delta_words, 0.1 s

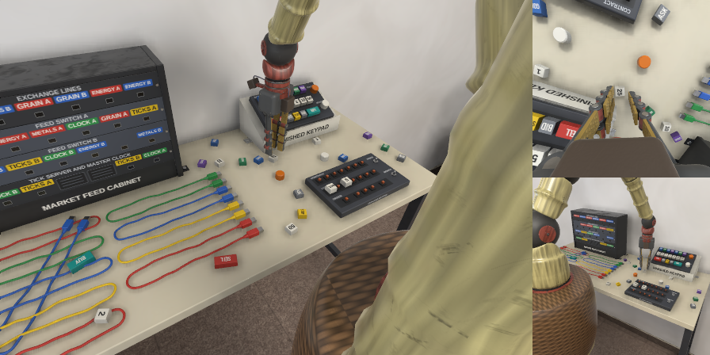R 37 515 747, -1 100 0, -61 -1 -80, 29. Base. Camera 570, 2 65 76, 100 -3 0

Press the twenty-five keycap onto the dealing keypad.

R right 2 down 12 away 1 tipaway 0 B500500500
